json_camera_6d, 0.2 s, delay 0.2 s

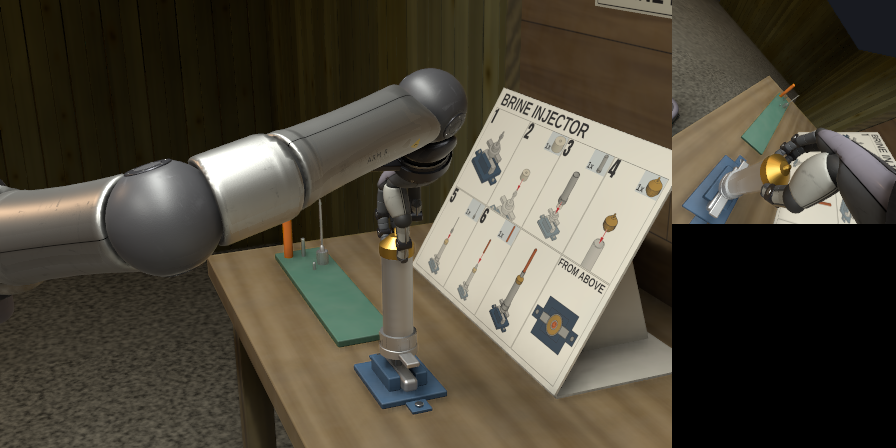R 68 24 1019, 4 95 32, -16 -31 94, 32, tips 12 18 104, 21 62 105, 5 62 105, -8 34 51. Base. Camera 541, -4 -94 -34
{"arm": {"position": [0.068, 0.024, 1.019], "rotation": [-0.986, 0.087, -0.139, -0.160, -0.315, 0.936], "gripper": 0.032, "thumb": [0.012, 0.018, 0.104], "index": [0.021, 0.062, 0.105], "middle": [0.005, 0.062, 0.105], "ring": [-0.008, 0.034, 0.051]}, "base": [0.000, 0.000, 0.000]}

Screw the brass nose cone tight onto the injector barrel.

{"arm": {"position": [0.068, 0.024, 1.020], "rotation": [-0.653, -0.235, 0.720, 0.757, -0.238, 0.608], "gripper": 0.016, "thumb": [0.016, 0.047, 0.094], "index": [0.019, 0.045, 0.100], "middle": [0.004, 0.045, 0.099], "ring": [-0.008, 0.034, 0.049]}, "base": [0.000, 0.000, 0.000]}
